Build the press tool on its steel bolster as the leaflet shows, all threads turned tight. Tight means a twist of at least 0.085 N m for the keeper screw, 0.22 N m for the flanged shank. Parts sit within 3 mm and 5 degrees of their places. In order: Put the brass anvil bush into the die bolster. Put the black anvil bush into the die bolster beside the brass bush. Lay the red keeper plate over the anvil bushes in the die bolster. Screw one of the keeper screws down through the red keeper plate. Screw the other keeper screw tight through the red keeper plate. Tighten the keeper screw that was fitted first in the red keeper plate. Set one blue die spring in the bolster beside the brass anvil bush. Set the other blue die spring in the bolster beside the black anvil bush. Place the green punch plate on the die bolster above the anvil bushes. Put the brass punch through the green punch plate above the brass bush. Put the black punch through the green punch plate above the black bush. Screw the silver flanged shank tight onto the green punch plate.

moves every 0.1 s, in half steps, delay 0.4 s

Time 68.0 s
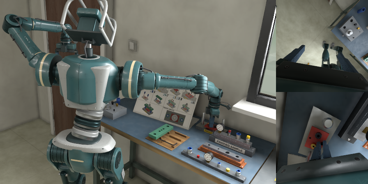C521 R621687616500600500485500401008e580602561 L395610653500600501598500482110e340545602

R500500500498622499500e500494504
R500500500500624500500
R500500500501624498500
R500500500498624499500
R500500500498624499500
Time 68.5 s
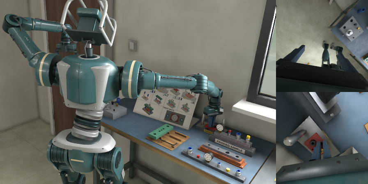C521 R621687616500600500405500470008e580601561 L395610653500600501598500482110e339545602

R500500500498624499500
R500500500501624498500e502494501
R500500500501624498500
R500500500500622500500
R500500500498622499500
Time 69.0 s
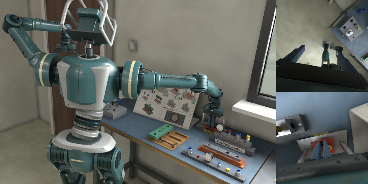C521 R621687616500600500431500573008e580601562 L395610653500600501598500482110e339545602

R500500500498624499500
R500500500500624500500
R500500500500624500500
R500500500500624500500
R500500500498624499500
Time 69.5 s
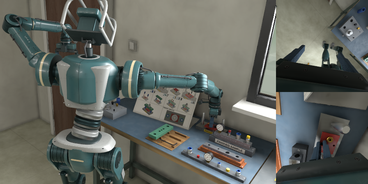C521 R621687616500600500535500594008e580600562 L395610653500600501598500482110e340545602

R500500500498624499500
R500500500500596500500
R500500500500550500500
hold
hold
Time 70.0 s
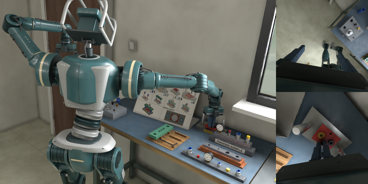C521 R621687616500600500600500510008e580600562 L395610653500600501598500482110e339545602

hold
R500500500500500500505
hold
hold
hold
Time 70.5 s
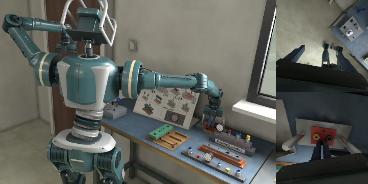C521 R621687616500600500594500466008e580600562 L395610653500600501598500482110e339545602

R500496500500486500500
R500490500500462500500
R500490500500432500500
R500494500500402500500
R500500500502384501500
R500500500502378501500e501494498
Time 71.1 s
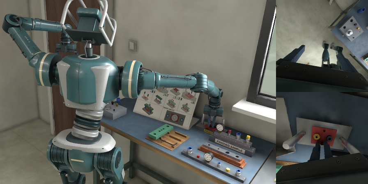C521 R621687616500600500596500473013e580600562 L395610653500600501598500482110e339545602

R500500500500378500500
R499500502500376500500
R499502497500376500500
R501500498500376500500
R498500499499376502500
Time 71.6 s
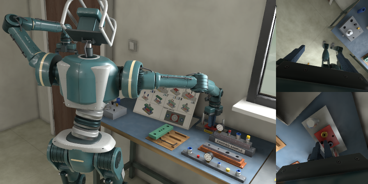C521 R621686615500600500579500561013e580600561 L395610653500600501598500482110e339545602

R500500500499376502500
R500500500502378501500
R500500500502378501500
R500500500502376501500
R498500499500376500500e502496501
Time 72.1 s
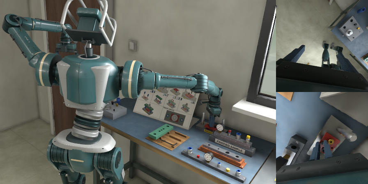C521 R621686615500600499479500598013e580601561 L395610653500600501598500482110e340545602

R498500499500376500500
R500498500502376501500
R501500498499376502500
R500500500500378500500
R498500499502378501500
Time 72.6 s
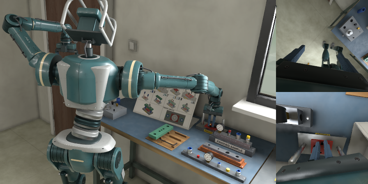C521 R621686615500600500403500525013e580601560 L395610653500600501598500482110e339545602

R499500497502376501500
R500500500499376502500
R500502500500376500500e502496505
R499500502500376500500
R500498500500376500500
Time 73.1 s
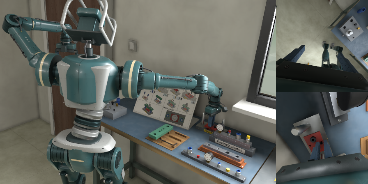C521 R621686615500600500435500424013e580601559 L395610653500600501598500482110e340545602

R500504500499390502500
R501510498499412502500
R500510500500444500500
R503506504500474500500
hold
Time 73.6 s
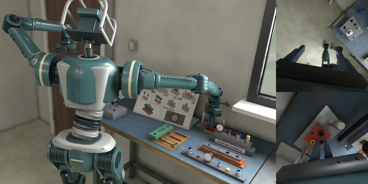C521 R621686615500600500539500408013e580601560 L395610653500600501598500482110e339545602

R503500504
hold
hold
hold
R500500500500500500495
